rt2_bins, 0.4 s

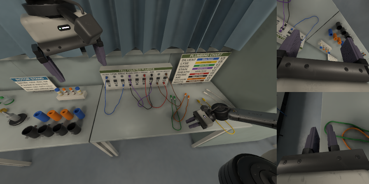R 197 -430 75, 41 78 -47, 89 -46 0, 20. L 471 -77 477, 0 0 -100, 0 100 0, 94. Base. Camera 220 -52 606, 51 -44 -74, -65 -76 0

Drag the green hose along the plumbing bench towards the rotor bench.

0 141 153 101 128 128 122 208 128 128 128 128 128 128 0 128 128 128
